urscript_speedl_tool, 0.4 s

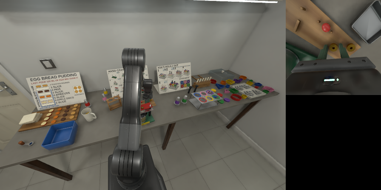R 44 662 663, 0 100 0, 50 0 87, 38. Base. Camera 685, 0 65 76, 100 0 0

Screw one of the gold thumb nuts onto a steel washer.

speedl(in_tool([0.001, 0.000, -0.011, 0.00, 0.00, 0.00]), a=5)
rq_move(252)
set_base([0.000, 0.000, 0.000])
